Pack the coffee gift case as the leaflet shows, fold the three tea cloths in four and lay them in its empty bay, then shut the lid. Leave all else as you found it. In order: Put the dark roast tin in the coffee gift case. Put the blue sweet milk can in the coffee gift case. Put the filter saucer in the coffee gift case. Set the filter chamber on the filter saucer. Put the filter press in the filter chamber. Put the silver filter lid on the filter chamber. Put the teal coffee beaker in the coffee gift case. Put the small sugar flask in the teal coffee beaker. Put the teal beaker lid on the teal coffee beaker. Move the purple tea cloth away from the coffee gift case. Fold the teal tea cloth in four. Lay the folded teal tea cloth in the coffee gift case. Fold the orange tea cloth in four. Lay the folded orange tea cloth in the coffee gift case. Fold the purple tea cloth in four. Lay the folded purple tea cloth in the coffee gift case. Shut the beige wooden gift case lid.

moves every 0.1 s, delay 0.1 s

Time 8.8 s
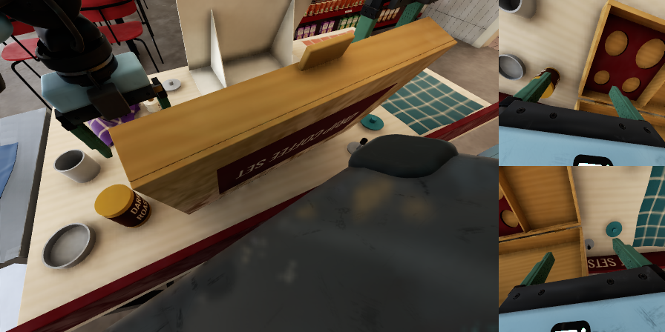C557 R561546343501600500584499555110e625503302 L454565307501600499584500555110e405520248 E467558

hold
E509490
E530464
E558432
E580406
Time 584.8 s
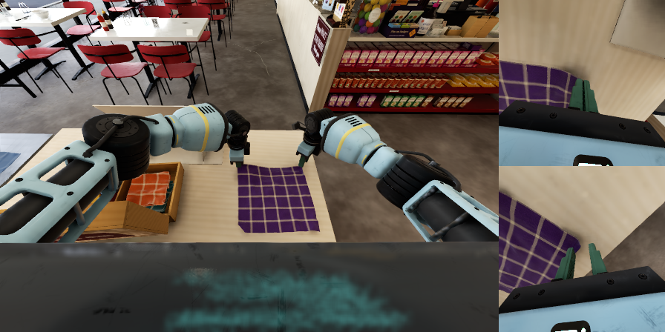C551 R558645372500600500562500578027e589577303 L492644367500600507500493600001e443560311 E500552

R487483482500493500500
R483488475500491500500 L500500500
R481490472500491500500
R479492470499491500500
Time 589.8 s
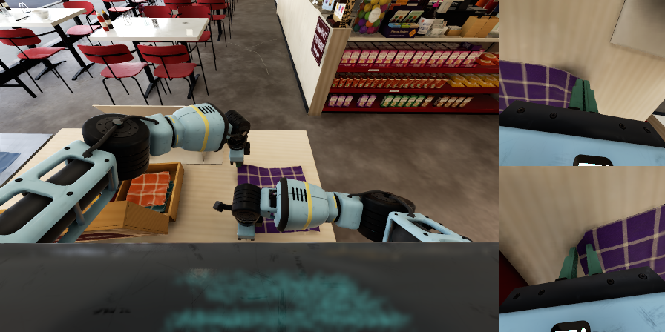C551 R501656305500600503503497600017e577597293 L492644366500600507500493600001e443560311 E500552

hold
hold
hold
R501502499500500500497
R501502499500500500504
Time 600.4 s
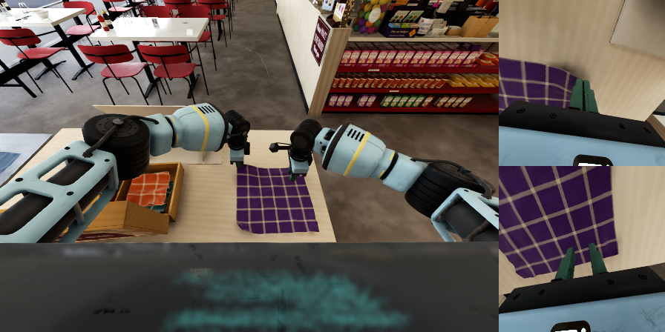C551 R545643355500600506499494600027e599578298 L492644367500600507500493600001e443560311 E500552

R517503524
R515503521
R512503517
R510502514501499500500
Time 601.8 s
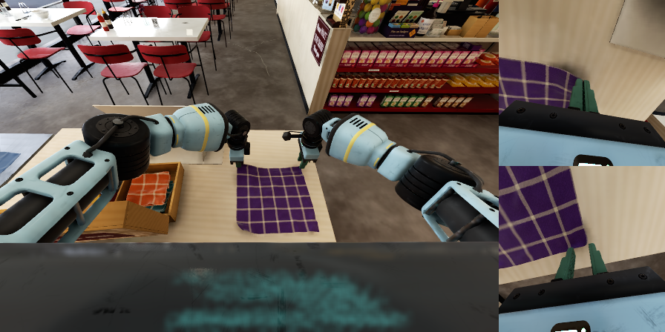C551 R556646370500600507497493600027e594576301 L492644367500600507500493600001e443560311 E500552

R499508502
R499510503
R500513503
R499515501
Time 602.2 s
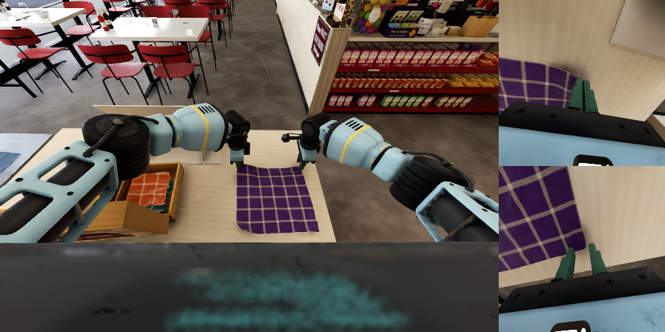C551 R556650371500600507497493600027e591578301 L492644367500600507500493600001e443560311 E500552

R499514500
R500512500
R500509499
R500507499
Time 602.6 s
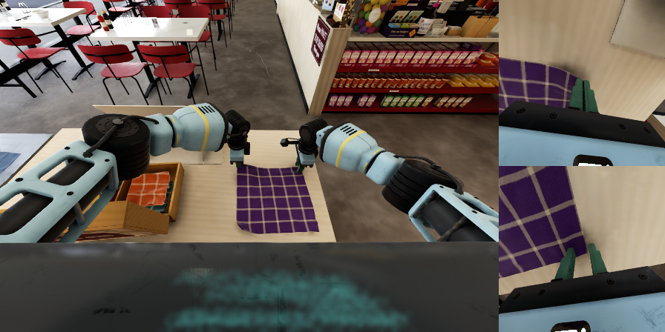C551 R556655371500600507497493600027e589580301 L492644367500600507500493600001e443560311 E500552

hold
hold
hold
hold
hold
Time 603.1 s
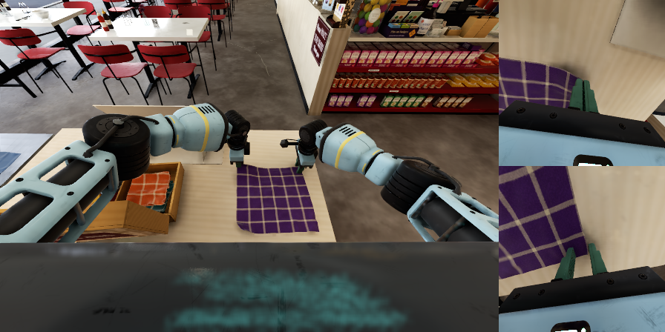C551 R556656371500600507497493600027e589580301 L492644367500600507500493600001e443560311 E500552

R500503500500500500495
hold
hold
hold
R500503501501501500494
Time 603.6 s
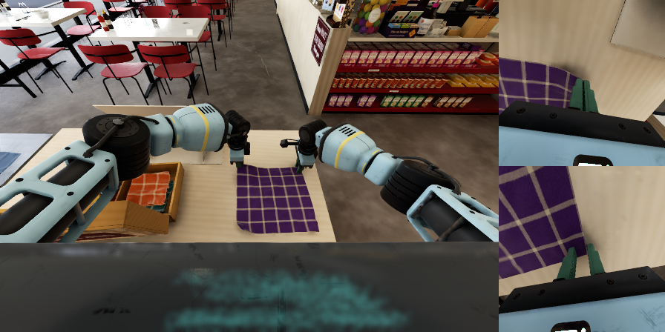C551 R556656371500600506497494600017e589580301 L492644367500600507500493600001e443560311 E500552

hold
hold
hold
R500503500500500500495
hold
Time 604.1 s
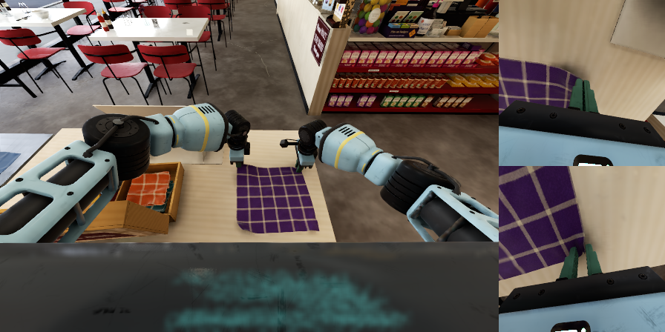C551 R555656371501600507497493600012e589580301 L492644367500600507500493600001e443560311 E500552

hold
hold
R500502500501500500496
hold
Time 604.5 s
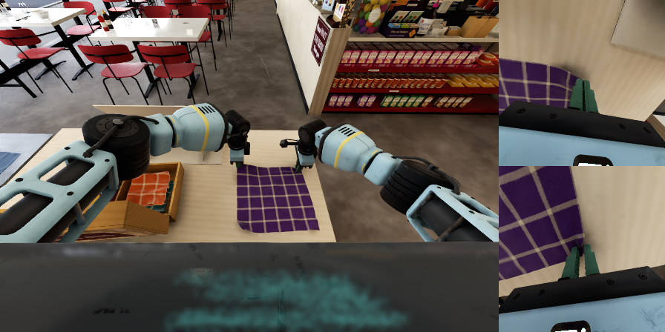C551 R555656371501600507497493600005e589580301 L492644367500600507500493600001e443560311 E500552

hold
hold
R501502500500500501495
hold
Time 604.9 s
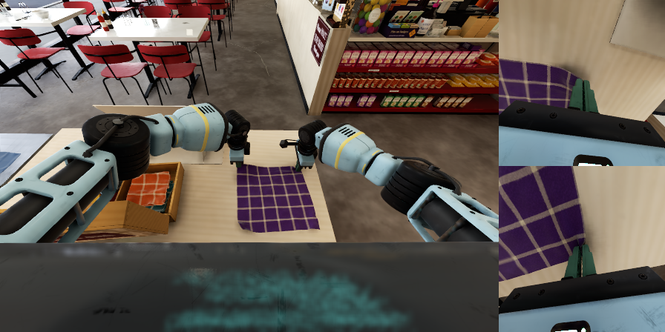C551 R555656371500600507497493600002e589580301 L492644367500600507500493600001e443560311 E500552

R500502501500500500500
hold
hold
R501502500
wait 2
R501500500
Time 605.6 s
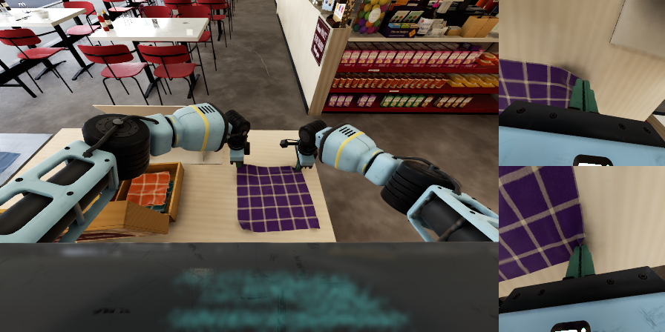C551 R555656371500600507497493600002e589580301 L492644367500600507500493600001e443560311 E500552

R501497500 L500499501
R500493500e504494502 L500498502
R500489500 L500498502
R501488499 L500498502
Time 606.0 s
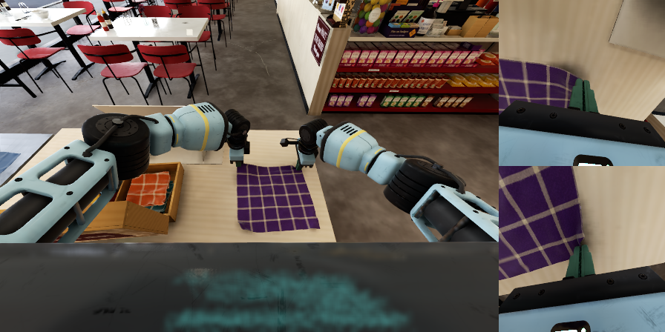C551 R555653371500600507497493600002e591578301 L492644367500600507500493600001e443560311 E500552

R501486500 L500498502
R500484500500501500500 L500498503
R500484500 L499497503501501500500
R501486500499501500500 L499496503
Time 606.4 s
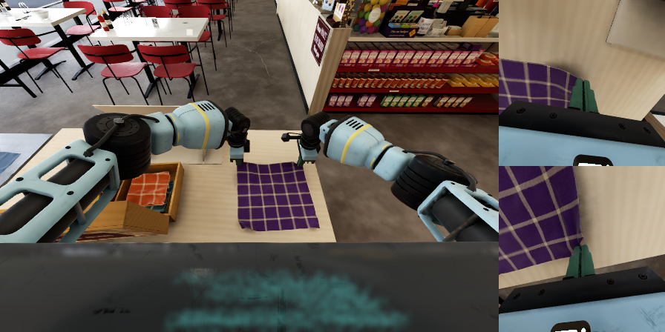C551 R556646371500600508498492600002e593576301 L492642368500600507501493600001e443559311 E500552

R501485501 L499493505500500500500
R500485503 L500491506
R501485503500501500500 L500491506
R500488502 L500492506
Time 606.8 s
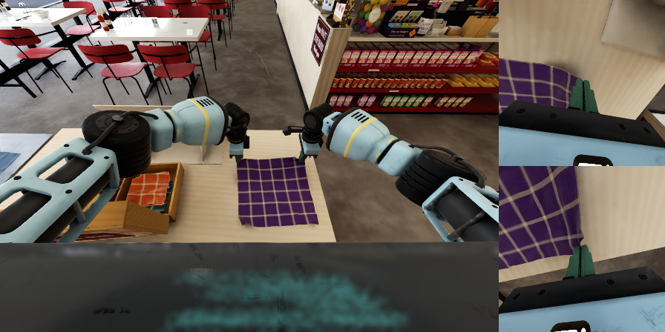C551 R556640372500600507499493600002e594573302 L492639371500600507501493600001e445558311 E500552

R500490502 L500492505
R500492503 L500494504
R501494502 L499496503
hold
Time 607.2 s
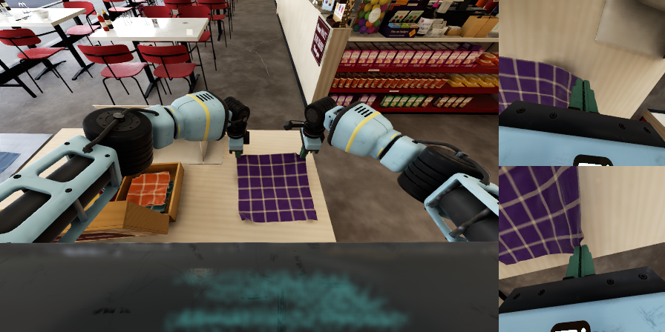C551 R556636373500600507500493600002e594572303 L491636373500600507501493600001e446557311 E500552

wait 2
R500500500 L500500500
hold
R500500499 L500499499
R500499497 L500499497
R500497494 L500498495
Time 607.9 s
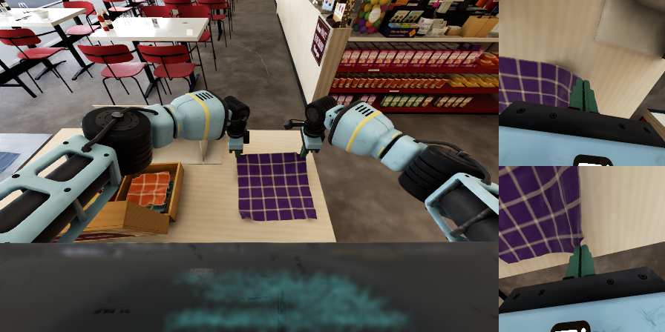C551 R556635372500600507500493600002e595572303 L491636372500600507501493600001e445556312 E500552

R500496492 L500496492499500500500
R501495491499501501500 L501494489
R501493489 L501493487499500500500
R501492486 L500493485
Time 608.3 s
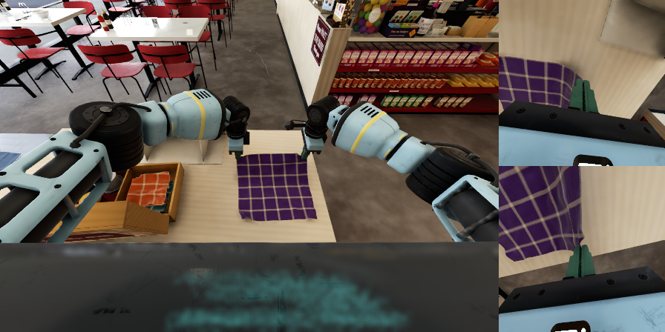C551 R556633368500600506501494600002e599571301 L492633368500600506501494600001e440554312 E500552

R501491483499500500500 L501491483498500500500
R501491481500500500500 L501491481e489486501
R501492480501500500500e518496491 L501492479500500500500e487485500
R502494480503500500500 L502494477502499500500
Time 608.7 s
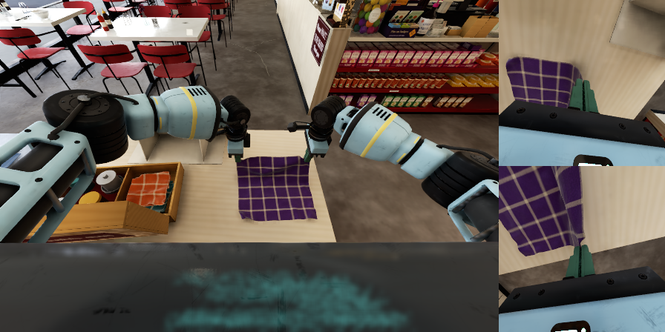C551 R557630360500600507501493600002e606571297 L492630359500600505501495600001e435548312 E500552

R502495480506500500500 L503496477504499500500
R503499478507500500500 L503498477505500500500
R504500478508500500500 L503499477506500500500
R503502479508500500500 L503502477506500500500
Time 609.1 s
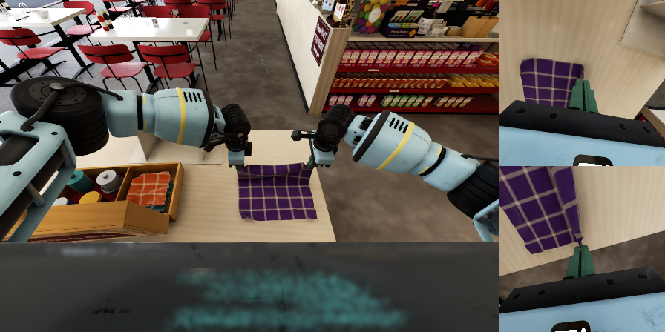C551 R558628351500598518501482598002e616571290 L493628349500599513500487599001e429543312 E500552

R503506479508500499500 L503505479506500500500
R503509480508500500500 L503509480506500500500
R503511480508500500500 L503511480506500500500
R503512480509501500500 L503512480506501500500
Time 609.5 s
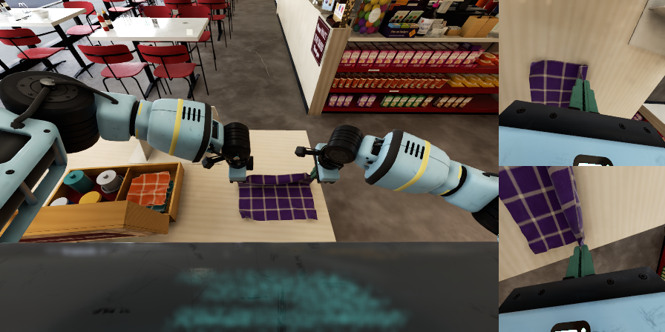C551 R559632342500595530501470595002e623573283 L494632340500597522500478597001e428543312 E500552

R503513480509501500500 L503513480506501500500
R502514481508500500500 L503514480506500500500
R501514482507500500500 L502514481505500500500
R501516483505500500500 L501515483504500500500e506508501
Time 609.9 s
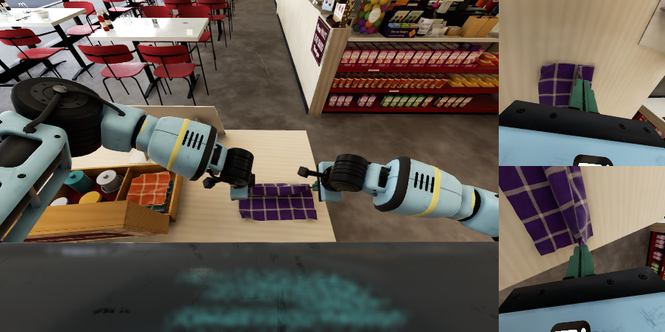C551 R560637333500591541501459591002e628577275 L495638331500595531501469595001e429546312 E500552

R501517484504500500500 L500517484503500500500e506510501
R501517484504500499500 L500517484503500500500e505512500
R500516484505500499500 L500516485503500500500
R500515486504500500500 L500515486503500500500
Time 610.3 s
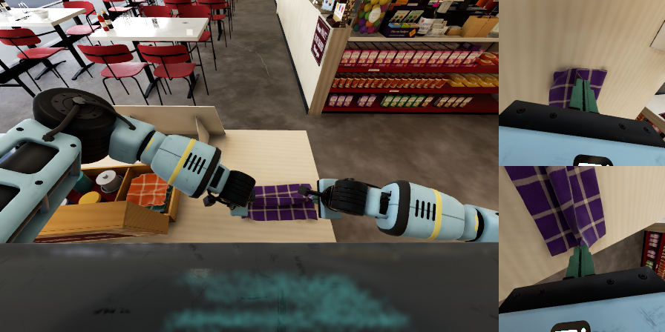C551 R560644326500588547501453588002e629580270 L496645324500594535501465594001e432551312 E500552

R500515488503500500500 L500514488
R500512491 L500512490501500500500
R500510492 L500510492501500500500
R500508494 L500508493
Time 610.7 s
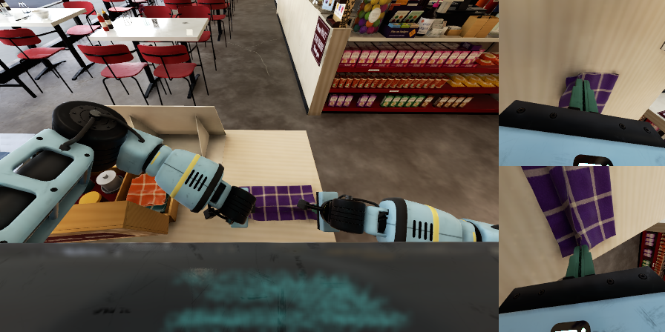C551 R560650321500587550501450587002e629583267 L495651319500593537500463593001e433556312 E500552

R500506496 L500506495
R500504497
hold
L500501500
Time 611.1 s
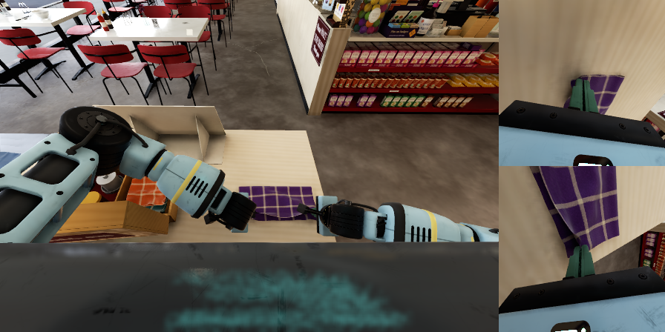C551 R560652320500587550501450587002e629584266 L495652318500593537500463593001e434557311 E500552

hold
L500500500
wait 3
R500499501 L500499501
R500497502 L500498502
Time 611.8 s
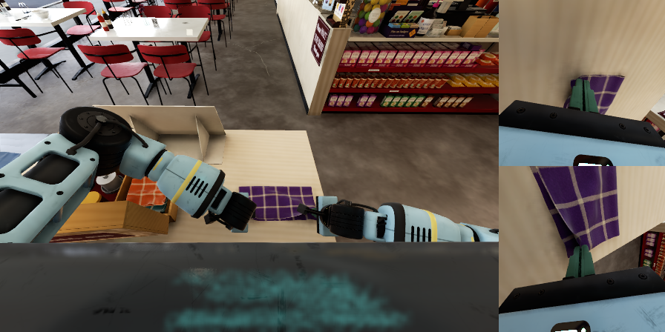C551 R560652320500587550501450587002e629584266 L495652319500593537500463593001e434557311 E500552

R500496503 L499497504
R501497504501499500500 L499497505500500499500
R501499504 L500498505
R500501503 L500501504
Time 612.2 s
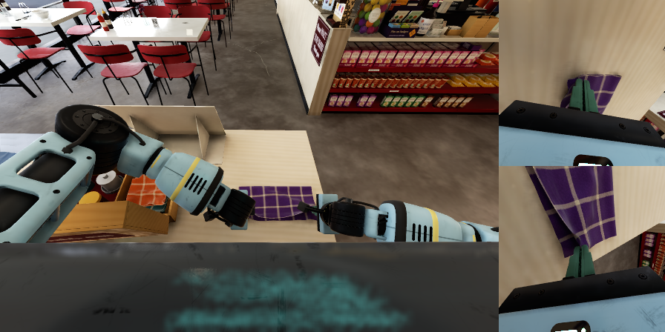C551 R560650322500586550500450586002e630583266 L495651320500593537500463593001e432556311 E500552

R500502502e498498504 L500503503
R500503502 L500503502
hold
L500501500
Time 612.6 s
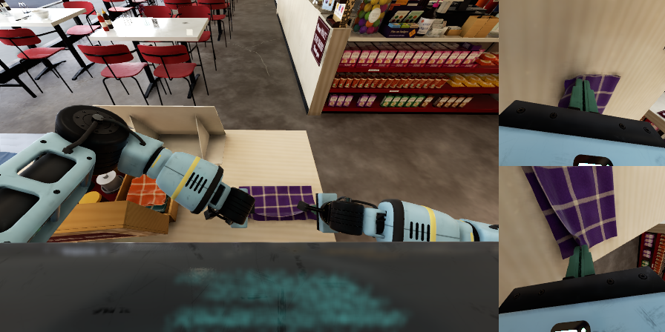C551 R560651323500586550500450586002e629583267 L495652322500593537500463593001e433557311 E500552

hold
hold
R500498500 L500498500
R500495501 L500495501
R500492501 L500491502
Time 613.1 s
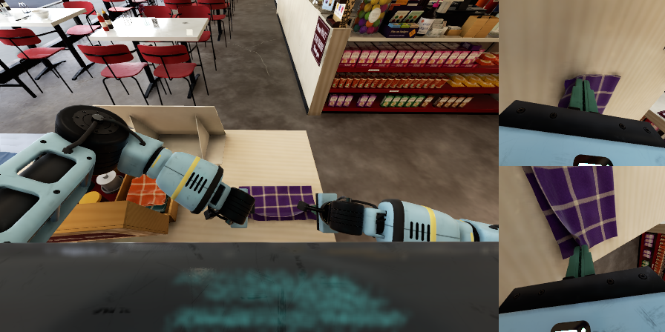C551 R560650323500586550500450586002e629582267 L495651322500593537500463593001e432556312 E500552

R500489501 L500489502
R500487502 L500487502
R500485503499500499500 L500484503e500486502
R500482504 L500482504
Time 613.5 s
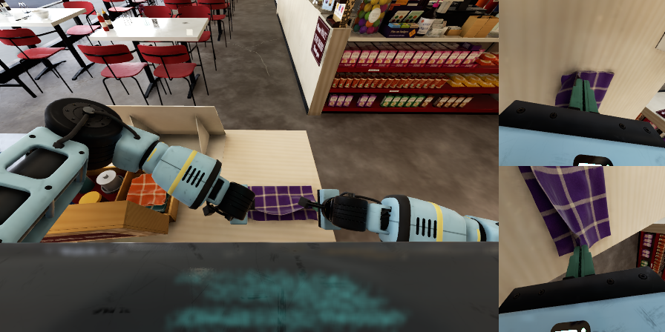C551 R560645324500587550500450587002e630580268 L495645323500593537500463593001e431551312 E500552

R500480506499500500500 L500480507
R499479510497500500500 L500480510498500501500
R499480513495500500500 L500481514496500501500
R500482516494500500500 L500482516496500500500
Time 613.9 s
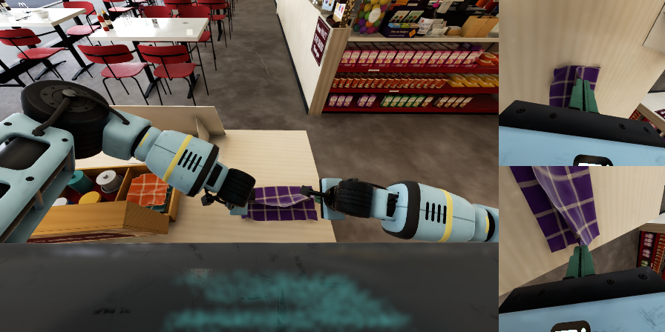C551 R560636328500589546500454589002e630576272 L495636327500594535501465594001e430545312 E500552

R500483517494500500500 L500482517496500500500
R500485518494500500500 L500485518496500500500
R500488520494500500500 L500488521496499500500
R500491522494500500500 L500491522495499500500
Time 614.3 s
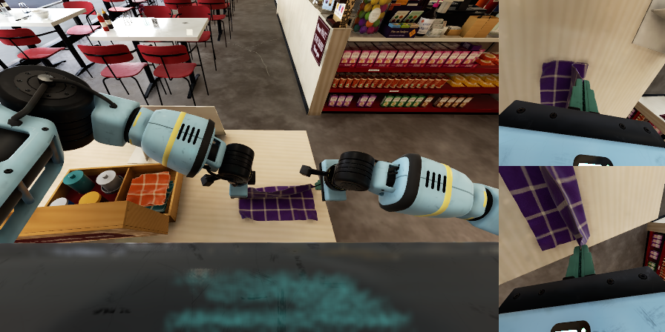C551 R560630336501593538500462593002e627573278 L495630335500596529500471596001e428540312 E500552

R500492523493500500500 L499493524495500500500
R500494523493500501500 L500494524495500500500
R499496522494500501500 L500496521495500500500
R500502514 L500502512e505501500
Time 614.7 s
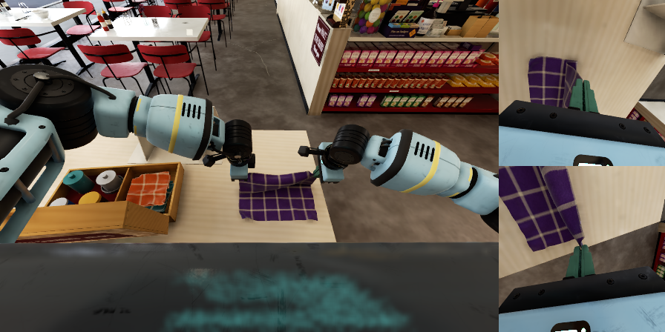C551 R560627346500596528500472596002e622571284 L495627345500598521500479598001e429541312 E500552

R500508505 L500509503
R501512493503500499500 L500512492503500500500
R500515484506500499500 L500514484505500500500
R500514480508501500500 L500513480506500500500
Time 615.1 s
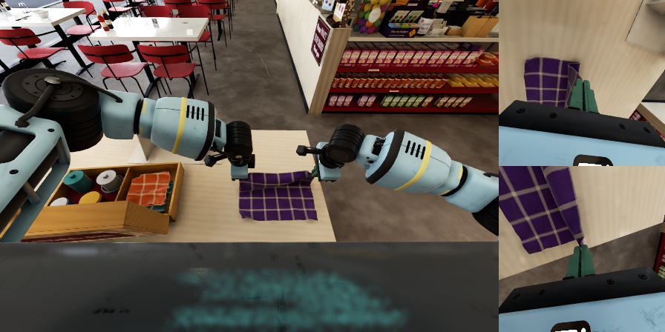C551 R560632344501595532500468595002e623574283 L495632343500597524500476597001e430542312 E500552

R500514480508500500500 L500514480505500500500
R501515481507500500500e510504486 L500515480505500500500
R500516482506500500500 L500516481504500500500
R500516482505500500500 L500517482504500500500
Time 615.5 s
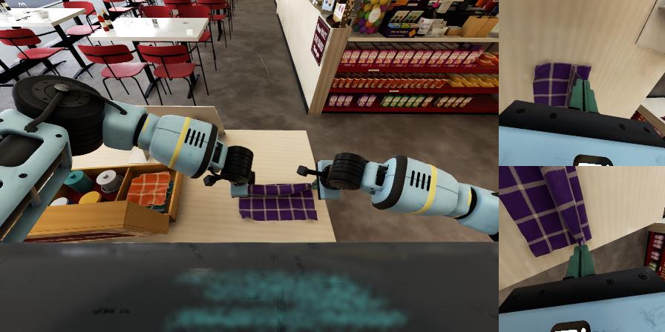C551 R560638335501591542500458591002e627576276 L495638334500595531500469595001e430545312 E500552

R500517482504500500500 L500517483503500500500
R501517483504500500500 L500517483503500500500
R500516484504500500500 L500515484503500500500
R500515486504500500500 L500514486503500500500
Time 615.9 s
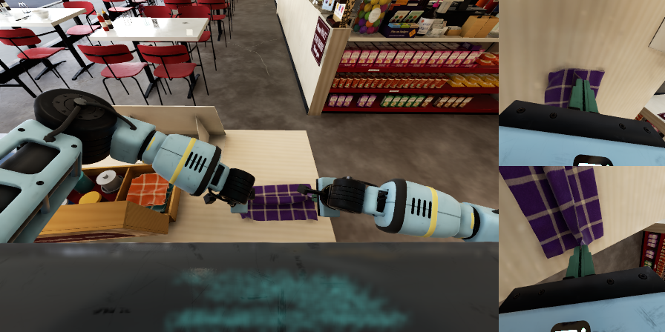C551 R560645328500588547500453588002e629580271 L495645326500593536500464593001e432551312 E500552

R500513489503500500500 L500513489e505509500
R500511491 L500511490501500500500e505507500
R500509493 L500509493e503506499
R500507495 L500507495
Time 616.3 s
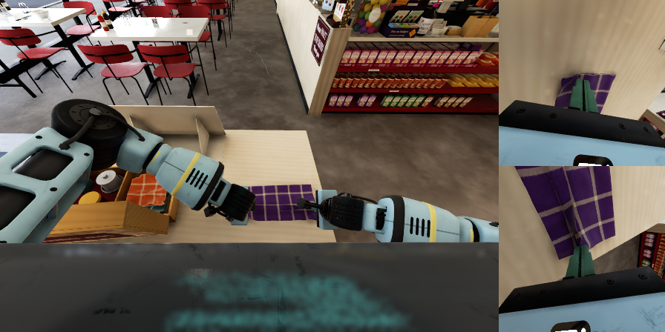C551 R560650324500587550500450587002e629582268 L495650322500593538500462593001e433555312 E500552

R500506496 L500506497
L500503498
hold
hold
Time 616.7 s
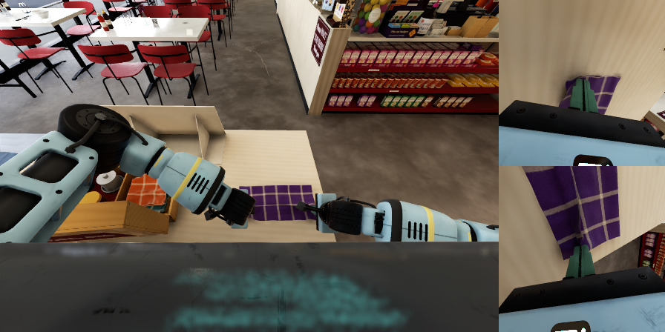C551 R560652323500587550500450587002e629583268 L495652321500593538500462593001e434556312 E500552

hold
R500498501501500500500 L500499500
R500496501 L500497501501500500500
R501494501502500500500 L499494502502501500500
R501493502 L499492502503501499500
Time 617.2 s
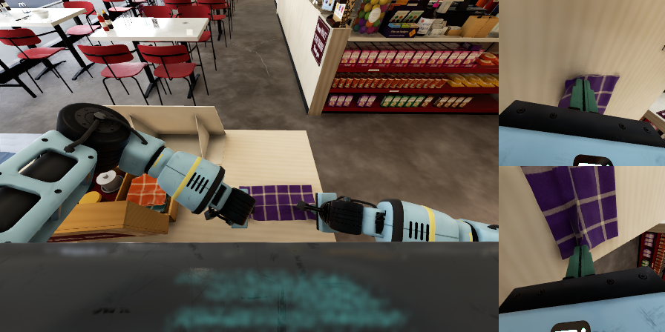C551 R560650323500586551500449586002e629583267 L495650322500592539501461592001e433555312 E500552

R501492502502500500500 L499491502504500499500
R501491502503500500500 L499491502504500500500
R502491502503500500500 L499492502504500500500
R502492502503500500500 L499492502504500500500
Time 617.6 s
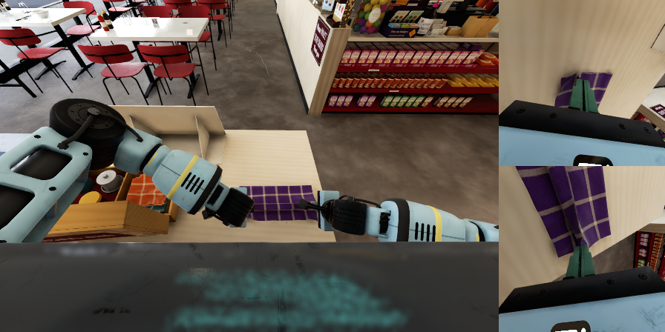C551 R561646324500584554500446584002e630581267 L495647323501590544500456590001e432553312 E500552

R501494502 L498494501503500500500
R501496501501500500500 L499496501502500500500
L499498501
hold
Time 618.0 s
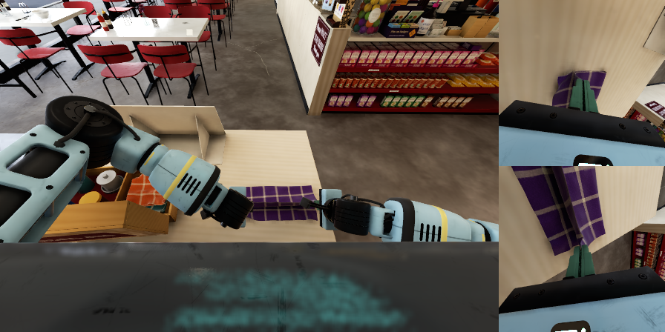C551 R561645324500583556500444583002e631581266 L494645323501588547500453588001e432552312 E500552

L500500500
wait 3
R500497501 L500498501
R500495502 L500496502
R500493503 L500493503
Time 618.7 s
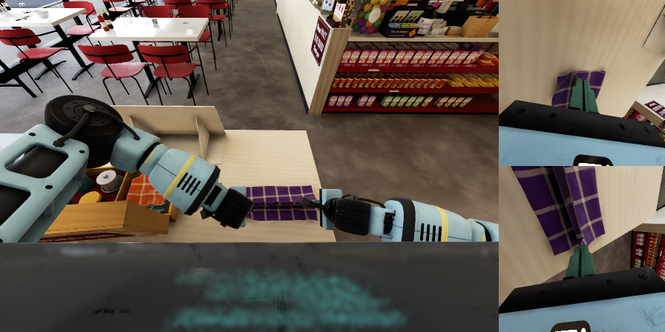C551 R561643325500583556500444583002e631580267 L494644324501588547500453588001e432552312 E500552

R500491504 L499491504
R501488506 L499488506500500501500
R501486507 L499486507
R500484510499500500500 L500484510499500501500e498484501
